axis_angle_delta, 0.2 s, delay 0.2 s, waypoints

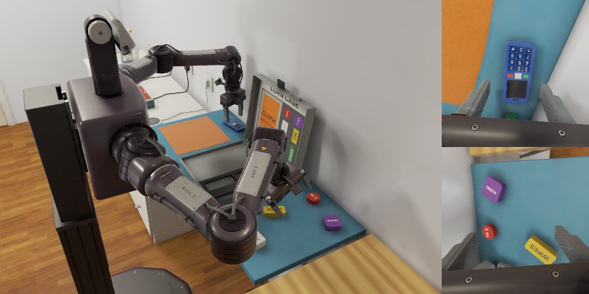R 498 -287 944, 50 0 -87, -86 -15 -49, 110. L 619 355 881, 6 -1 -100, 97 25 6, 70. Base. Camera -62 -966 1700, 35 75 -55, 91 -42 0

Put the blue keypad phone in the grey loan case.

right position: 0.0 0.0 0.1; rotation: -0.07 -0.97 0.25 0.6
left position: 0.6 0.6 -1.3; rotation: 0.15 0.98 0.15 3.3
base: 0.0 0.0 0.0
